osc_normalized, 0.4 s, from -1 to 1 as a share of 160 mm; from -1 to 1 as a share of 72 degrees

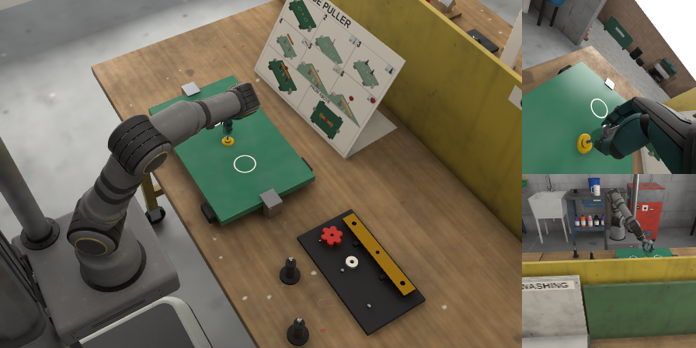R 450 172 103, 0 1 -100, 20 98 1, 18, tips 13 24 104, 18 54 105, 3 54 105. Base. Camera 30 -715 1176, 31 52 -79, 86 -51 0

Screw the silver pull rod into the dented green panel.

[-0.014, -0.004, -0.072, 0.006, -0.012, 0.001, 0.92, 0.000, 0.000, 0.000, 0.000, 0.000, 0.000, 0.000, 0.000, 0.000, 0.000, 0.000, 0.000]
